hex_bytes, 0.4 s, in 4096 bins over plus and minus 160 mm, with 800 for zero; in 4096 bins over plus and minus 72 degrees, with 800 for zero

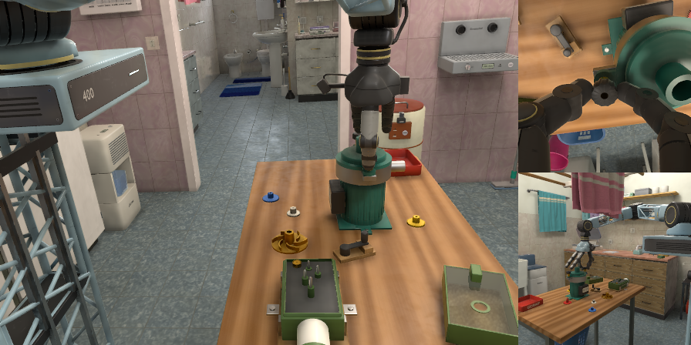R 201 298 757, 0 100 1, 29 0 96, 22, tips 0 -24 177, 30 125 156, 0 21 179, -30 126 156. Base. Camera 488, -3 39 92, 100 7 0

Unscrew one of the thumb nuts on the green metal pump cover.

7F77FC7F3801805405F3280083B7D380080080080079B7E2800800800800800800
